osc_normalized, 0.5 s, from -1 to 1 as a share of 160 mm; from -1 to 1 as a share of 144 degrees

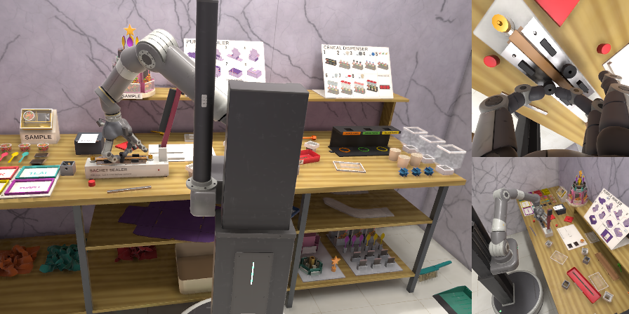R 427 495 92, 12 -9 -99, 79 -60 15, 16, tips 0 -21 158, 30 98 175, 0 18 161, -30 104 173. Base. Camera -1008 150 739, 91 -8 -40, -6 -100 7

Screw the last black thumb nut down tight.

[-0.001, -0.001, -0.003, -0.001, -0.002, -0.162, 0.99, 0.000, 0.007, -0.002, 0.000, 0.000, 0.000, 0.000, -0.007, -0.002, 0.000, 0.000, 0.000, 0.000, 0.000, 0.000]
